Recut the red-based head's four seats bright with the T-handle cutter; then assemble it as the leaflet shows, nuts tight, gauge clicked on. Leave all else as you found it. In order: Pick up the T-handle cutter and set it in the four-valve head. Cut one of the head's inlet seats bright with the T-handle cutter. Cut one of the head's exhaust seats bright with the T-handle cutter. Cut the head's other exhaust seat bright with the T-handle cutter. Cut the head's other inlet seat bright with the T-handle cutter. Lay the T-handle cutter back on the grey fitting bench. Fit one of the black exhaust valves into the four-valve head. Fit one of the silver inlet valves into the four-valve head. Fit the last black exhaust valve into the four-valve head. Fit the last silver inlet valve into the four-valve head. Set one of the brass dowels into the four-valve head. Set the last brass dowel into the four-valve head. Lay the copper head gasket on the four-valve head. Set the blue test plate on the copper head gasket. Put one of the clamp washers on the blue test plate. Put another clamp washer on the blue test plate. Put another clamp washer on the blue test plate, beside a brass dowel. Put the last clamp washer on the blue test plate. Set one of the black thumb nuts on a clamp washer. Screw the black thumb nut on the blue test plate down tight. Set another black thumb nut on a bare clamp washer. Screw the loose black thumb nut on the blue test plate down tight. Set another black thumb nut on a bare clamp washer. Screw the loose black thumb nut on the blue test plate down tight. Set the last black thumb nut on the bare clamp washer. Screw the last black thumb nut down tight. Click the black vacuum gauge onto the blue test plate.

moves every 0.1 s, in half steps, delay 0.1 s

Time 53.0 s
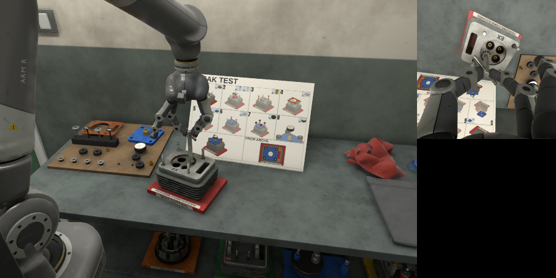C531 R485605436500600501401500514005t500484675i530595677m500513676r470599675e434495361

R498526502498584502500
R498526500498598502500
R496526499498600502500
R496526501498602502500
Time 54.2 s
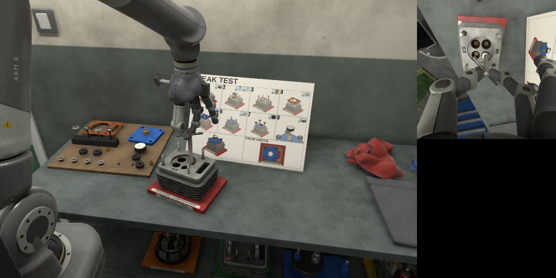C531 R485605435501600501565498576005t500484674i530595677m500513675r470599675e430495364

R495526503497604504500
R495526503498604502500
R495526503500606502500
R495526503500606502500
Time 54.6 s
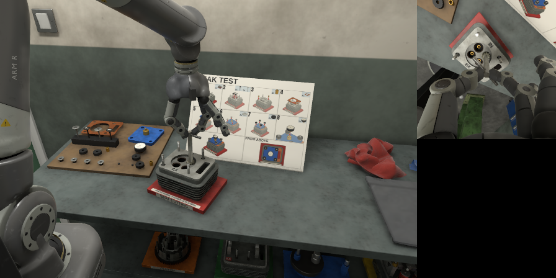C531 R485605435501600501600499509005t500485674i530595677m500513675r470599675e428496365

R497526504500606502500
R497526504500604502500
R497526504500604502500
R497526504498606502500
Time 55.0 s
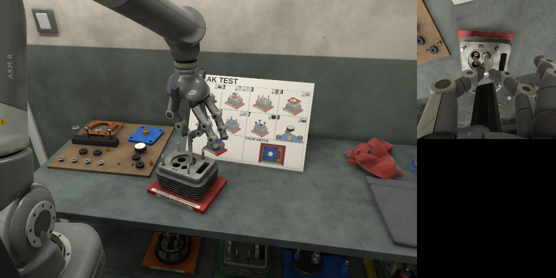C531 R485605435501600501578500437005t500485674i530595677m500513675r470599675e426496367

R497526504500606502500e482508529
R497526504500606502500e480508527
R498526502500608502500
R498526502500606502500
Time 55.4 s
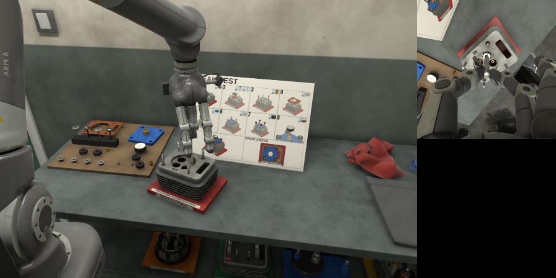C531 R485605435500600500511500401005t500485674i530595677m500513675r470599675e422497370

R498526502500572502500
R498526502500532500500
hold
hold
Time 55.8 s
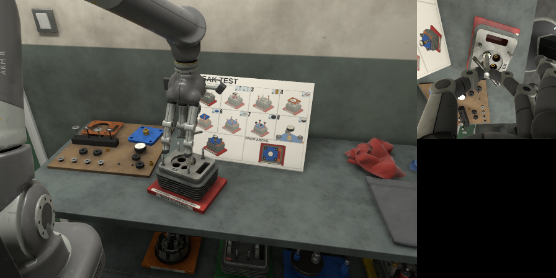C531 R485605435500600501470501405005t500485674i530595677m500513675r470599675e421497371

R498506502498502502500
R498488502498496502500
R500472502500460500500
R500456500502422498500
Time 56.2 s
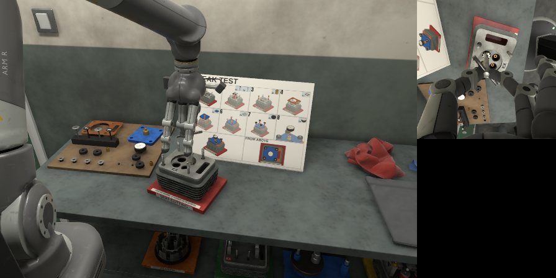C531 R485605436500600499472499404005t500484675i530595677m500513676r470599675e421497371

R500450500502404500500
R500458502500402500500
R500466502500404500500
R500470500500404500500
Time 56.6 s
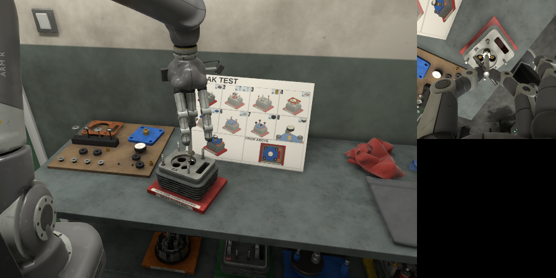C531 R484595436500600499546499411005t500484675i530595677m500513676r470599675e424495364

R500474498500404500500
R500480500500404500500
R500482500500402502500
R500486500500404502500
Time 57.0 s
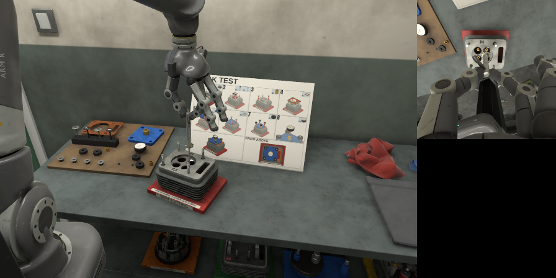C531 R484589436501600500594499465005t500484675i530595677m500513676r470599675e425494361

R502490500500404500500
R500492498500404500500
R499494496500402500500
R497498495500400500500
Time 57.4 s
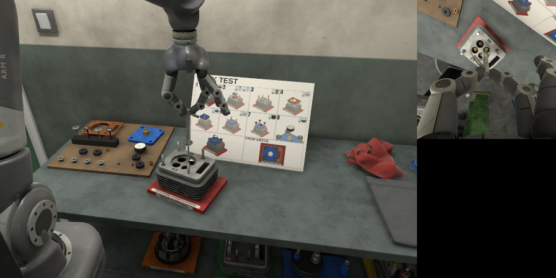C531 R484587436500600500593500537005t500484675i530595677m500513676r470599675e427494359

R494500491500400500500
R492500488500400498500
R493498486502400498500
R493498486502402498500
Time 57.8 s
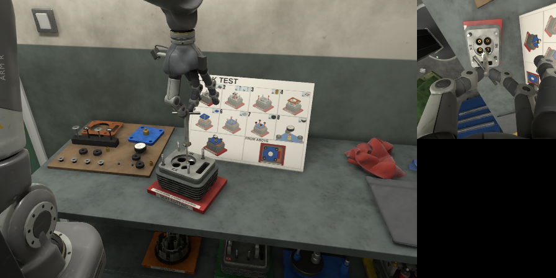C531 R483587434501600501541499591005t500484675i530595677m500513676r470599675e427493355

R495500485502404498500
R493500486502404500500
R494500489502406500500
R496498491500408500500
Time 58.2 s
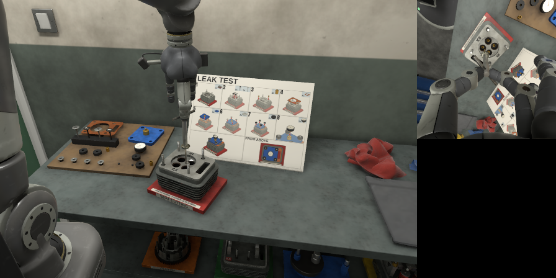C531 R482587430499600503468497595005t500484675i530595677m500513676r470599675e426492350

R497498493500408500500
R499500496500408500500
R498500498500408500500
R500500500500408500500
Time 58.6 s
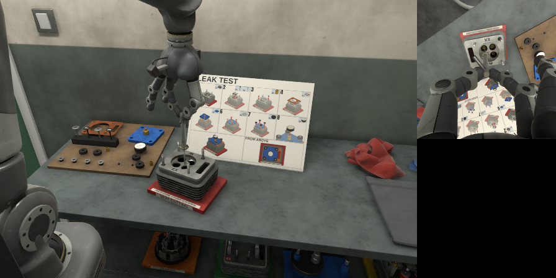C531 R481587429497600503414496552005t500484675i530595677m500513676r470599675e427492350

R500498500500432500500
R500498500500470500500
hold
R500500500
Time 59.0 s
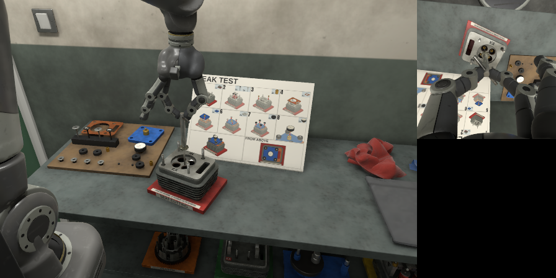C531 R481587429496600502401496514005t500484675i530595677m500513676r470599675e427492351

hold
R500506500498500500500
R500516498
R500522498500500498500
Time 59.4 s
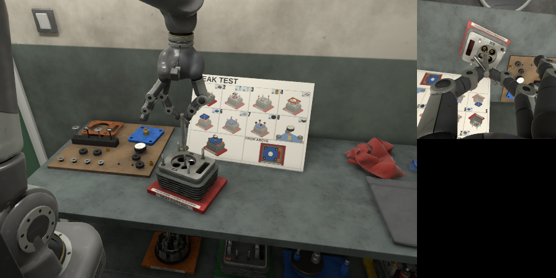C531 R481589429496600501401496514005t500484675i530595677m500513676r470599675e428492352

R501520496
R498516498
R500514500
R500514500
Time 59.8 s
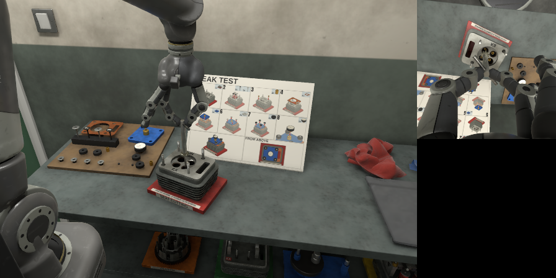C531 R481593429497600501401497514005t500484675i530595677m500513676r470599675e428492352

R500512500
R500508500
hold
hold
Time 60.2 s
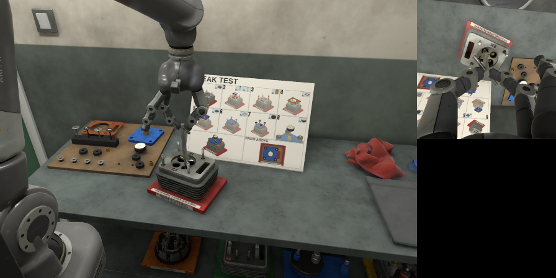C531 R481595429497600501401497514005t500484675i530595677m500513676r470599675e428492353

hold
R500510500
R498522500498498498500
R498526500
R498526500498500498500
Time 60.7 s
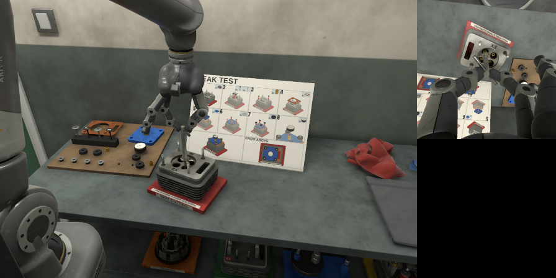C531 R481598429498600501401498513005t500484675i530595677m500513676r470599675e428493354

R500528500499500496500
R498530500
R498528500
R498524500500508500500
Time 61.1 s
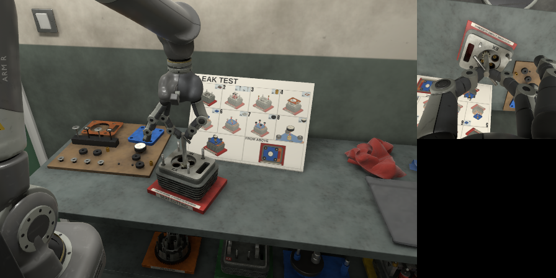C531 R481604429500600500401500513005t500484675i530595677m500513676r470599675e429493357

R498520500500542500500
R498524500500578500500
R498524500498594500500
R498524500498598502500
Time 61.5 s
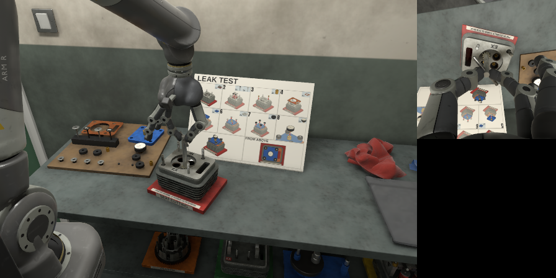C531 R481605429500600501413500550005t500485674i530595677m500513675r470599675e428493357

R496524499498600502500
R496524499498600502500
R496524501498598502500
R496524501498598502500
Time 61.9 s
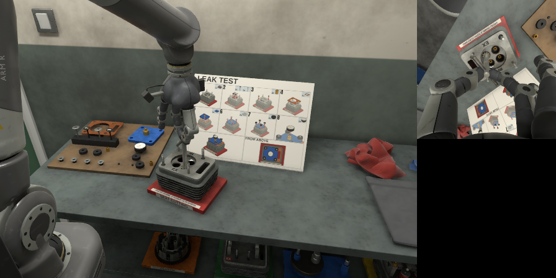C531 R481605429500600501470499595005t500485674i530595677m500513675r470599675e427493358

R496524501500600502500e490504518
R496524501500600502500
R496524501498600502500
R496524501498600502500
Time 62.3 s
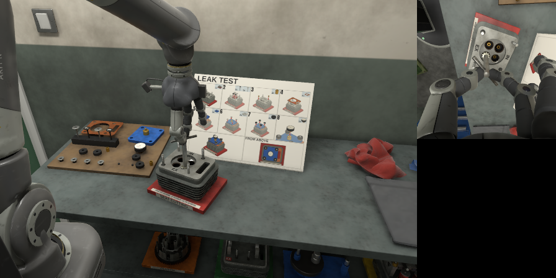C531 R481605429501600501542499591005t500485674i530595677m500513675r470599675e425493359

R496524501498600502500
R496524501500602502500
R498524502500604502500
R498524502500604502500
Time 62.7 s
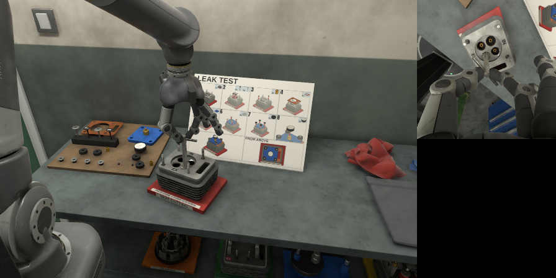C531 R481605429501600501593499537005t500485674i530595677m500513675r470599675e424494360

R497524504498604502500
R498524502500604502500
R498524502500604502500
R498524502500604502500
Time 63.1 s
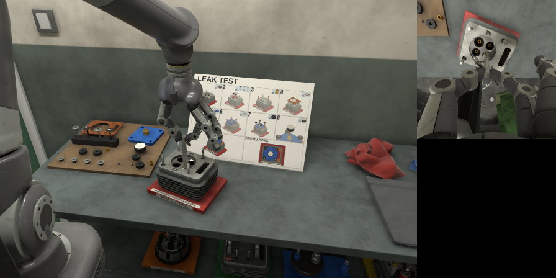C531 R481605429501600501592499461005t500485674i530595677m500513675r470599675e422494361

R498524502500604502500
R498524502500604502500e482510529
R498524502500606502500
R498524502500608502500
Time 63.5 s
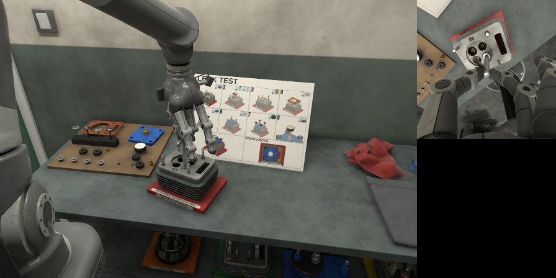C531 R481605429501600500547500412005t500485674i530595677m500513675r470599675e420494363

R498524502500608502500
R498524502500588502500
R498524502500546500500
hold
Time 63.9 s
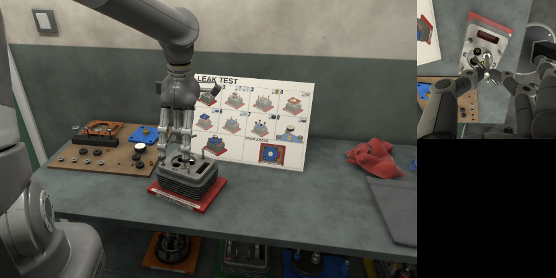C531 R481605429500600500475500403005t500485674i530595677m500513675r470599675e416496367

hold
R498506500
R498492500498494500500
R500490502500456500500
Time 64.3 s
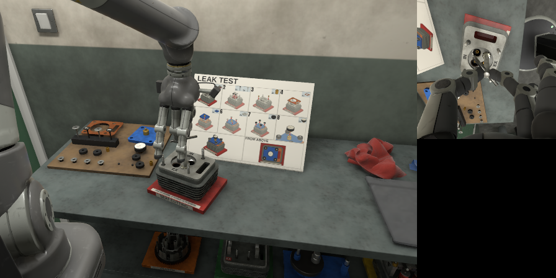C531 R481605429500600500469500405005t500485674i530595677m500513676r470599675e415496366

R500492502500416500500
R500496500500400500500
R500498500500398500500
R500498500502400500500
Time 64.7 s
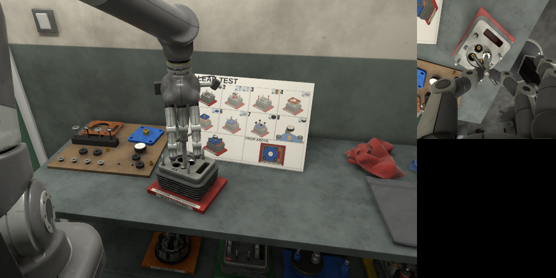C531 R481604429500600499521499402005t500484674i530595677m500513676r470599675e418495364

R500498502502400500500
R500500502500398500500
R500500500500400500500
R498500500500400502500
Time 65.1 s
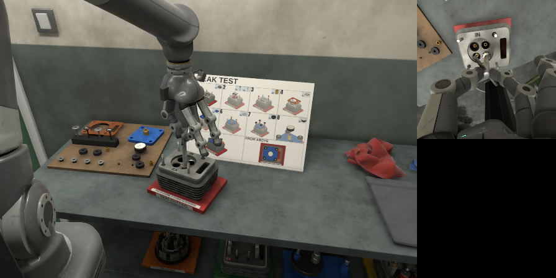C531 R481604429501600500588499453005t500485674i530595677m500513676r470599675e422494360

R498498502500400502500
R500500502500400500500
R498500500502400500500
R498498502500402500500
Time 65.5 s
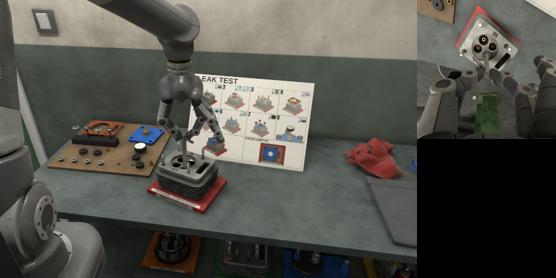C531 R481604429501600500598499519005t500484674i530595677m500513676r470599675e424494360

R498498502500404500500
R498500500500404502500
R498500502500404502500
R498500502498404500500
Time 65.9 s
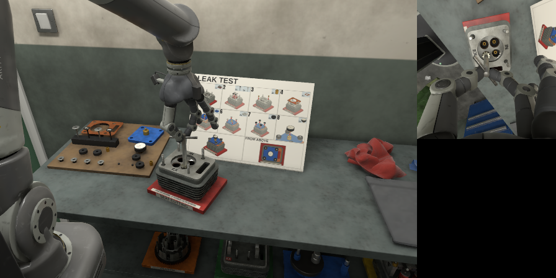C531 R481603429500600500551499586005t500484674i530595677m500513676r470599675e425493358

R498500500500404500500
R496500499500404500500
R498500502498404500500
R498500500498404500500
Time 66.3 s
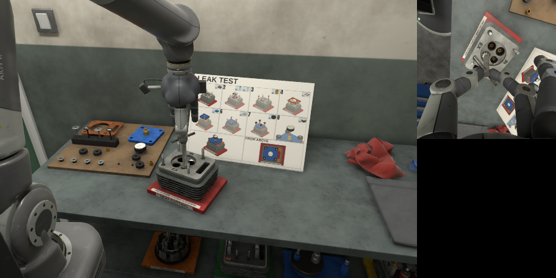C531 R481604429501600501480499598005t500484674i530595677m500513676r470599675e426493357

R498498500500404502500
R498498500500404502500
R498500500498404500500
R498502500498404498500
